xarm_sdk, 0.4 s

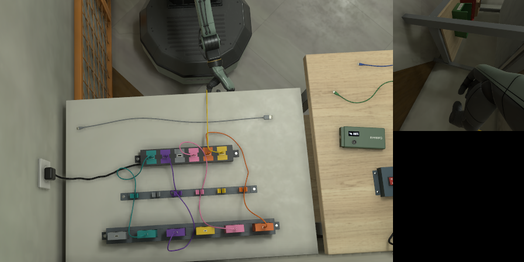R 519 56 490, 76 -43 -49, 49 87 -2, 10, tips 23 36 129, 23 77 131, 8 53 90, -14 48 80. Base. Camera 989 -57 2269, -20 1 -98, 6 100 0
arm.set_servo_cartesian([518.9, 55.9, 489.9, -177.8, 60.8, 152.9])
arm.set_gripper_position(73)
arm.move_thumb(22.6, 35.7, 128.6)
arm.move_index(23.3, 76.7, 130.9)
arm.move_middle(8.1, 52.7, 90.1)
arm.move_ring(-13.7, 48.4, 79.6)
base.move(0.0, 0.0, 0.0)

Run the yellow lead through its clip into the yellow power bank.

arm.set_servo_cartesian([520.2, 28.9, 543.8, -181.9, 72.1, 145.6])
arm.set_gripper_position(75)
arm.move_thumb(22.7, 35.5, 127.7)
arm.move_index(23.9, 77.0, 131.2)
arm.move_middle(8.1, 53.1, 89.8)
arm.move_ring(-13.7, 48.3, 79.3)
base.move(0.2, 0.0, 0.0)
